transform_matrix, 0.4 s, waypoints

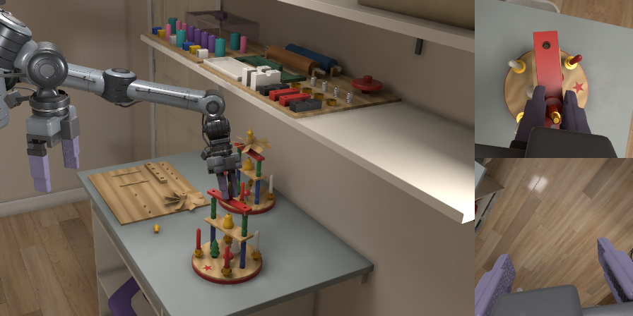R 540 -374 582, 0 0 -100, 0 -100 0, 94. L 733 240 255, 30 -32 -90, -73 -68 0, 21. Base. Camera 1068 -1207 1043, -19 89 -41, 97 23 4
right matrix: 1.000 -0.001 0.000 0.540 -0.001 -1.000 0.000 -0.374 0.000 0.000 -1.000 0.582; gripper: 0.094
left matrix: 0.616 -0.730 0.295 0.733 -0.657 -0.683 -0.318 0.240 0.434 0.002 -0.901 0.255; gripper: 0.021
base: 0.000 0.000 0.000

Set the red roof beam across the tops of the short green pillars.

left matrix: 0.616 -0.730 0.296 0.734 -0.657 -0.684 -0.318 0.240 0.435 0.001 -0.901 0.242; gripper: 0.017
